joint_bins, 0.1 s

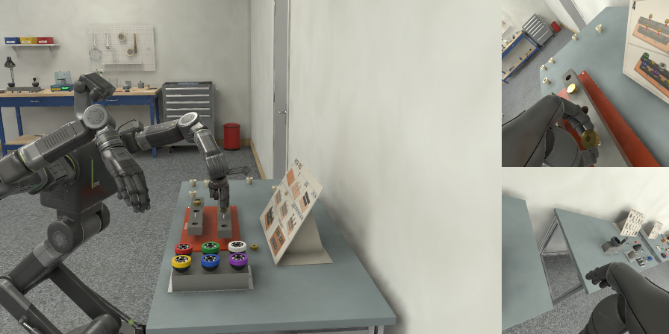R joints 133 71 -95 101 -103 96 -128, 474 -432 321, 0 0 -100, 88 -47 0, 96, tips 15 -12 123, 21 106 124, 4 106 125, -13 107 122, -28 104 102. L joints 113 5 -118 68 105 -108 161, 526 106 113, 0 0 -100, 28 -96 0, 22, tips 16 -27 124, 24 -65 126, 6 -64 126, -10 -43 56, -22 -41 51. Torso joints 227. Base. Camera 1073 -1406 706, -27 93 -26, 96 28 -1

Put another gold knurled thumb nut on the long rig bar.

128 128 128 128 128 128 128 255 128 128 128 128 128 128 128 128 128 128 128 128 128 128 128 127 128 128 128 128 129 128 18 128 128 128 128 128 128 128 128 128 128 128 128 128 128 128 128 128 128 128
